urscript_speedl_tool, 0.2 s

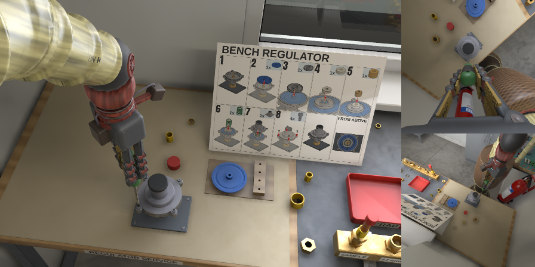R -137 690 452, 0 100 0, 66 0 -75, 30. Camera 950, 0 79 61, 100 -1 0

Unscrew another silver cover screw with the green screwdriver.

speedl(in_tool([-0.001, 0.001, -0.002, 0.02, -0.01, 2.11]), a=5)
rq_move(214)
